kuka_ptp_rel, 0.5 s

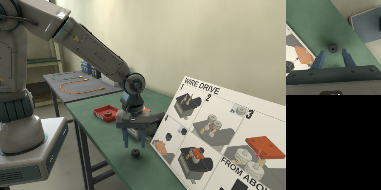R joints 60 34 53 116 -37 47 -62, 480 -140 902, 1 0 -100, -97 24 -1, 48. Torso joints 487. Camera 419 -656 1256, 17 93 -32, 98 -19 -2

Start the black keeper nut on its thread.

PTP_REL {A1 -3.41, A2 3.38, A3 -4.33, A4 0.70, A5 -4.01, A6 -3.90, A7 3.00}
